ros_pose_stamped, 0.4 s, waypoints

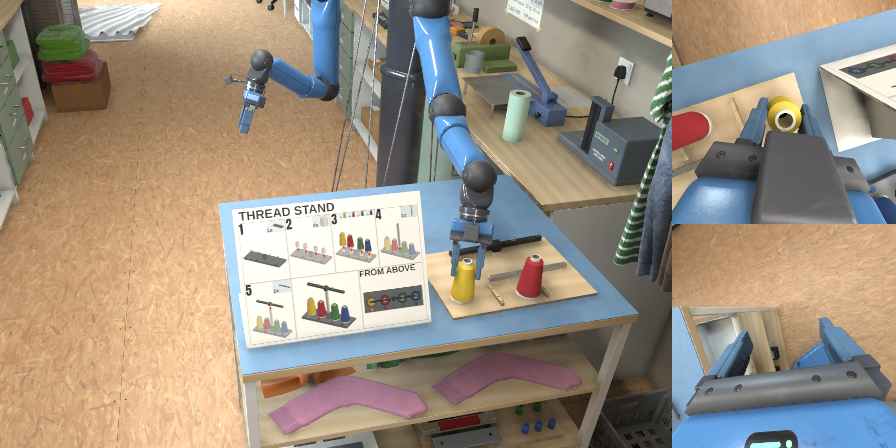R 430 -246 953, 41 -2 -91, -58 -78 -24, 94. L 591 732 946, 41 23 -88, 50 -87 0, 45. Base. Camera 1669 1296 1836, -62 -56 -54, -68 74 2
right_pose: {position: {x: 0.4300, y: -0.2458, z: 0.9528}, orientation: {x: -0.922, y: 0.327, z: -0.201, w: 0.061}}
right_gripper: {position: 0.0940}
left_pose: {position: {x: 0.5912, y: 0.7324, z: 0.9460}, orientation: {x: -0.938, y: -0.248, z: -0.234, w: 0.062}}
left_gripper: {position: 0.0447}
base: {forward: 0.0000, left: 0.0000, turn_left: 0.000}

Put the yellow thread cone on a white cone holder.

right_pose: {position: {x: 0.4299, y: -0.2459, z: 0.9528}, orientation: {x: -0.922, y: 0.326, z: -0.201, w: 0.060}}
left_pose: {position: {x: 0.5900, y: 0.7321, z: 0.9581}, orientation: {x: -0.938, y: -0.248, z: -0.234, w: 0.064}}
left_gripper: {position: 0.0346}
base: {forward: -0.0001, left: 0.0002, turn_left: 0.000}
